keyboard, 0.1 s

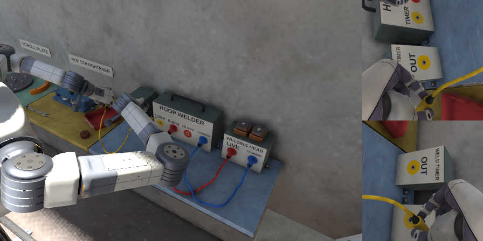R -148 715 918, 50 84 22, -39 -1 92, 5, tips 15 33 124, 16 61 125, 7 45 63, -10 43 56, -22 42 51. L -342 719 1027, -10 83 55, -99 -10 -2, 5, tips 14 -33 124, 16 -61 125, 7 -45 63, -10 -42 56, -22 -42 51. Base. Camera 853, 0 62 79, 100 -1 0

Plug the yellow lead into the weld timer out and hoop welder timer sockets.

R> d1 f1 s1 q4 x5 thumb 0 2 -1 index 0 -2 -2 L> d15 s6 e4 j1 x5
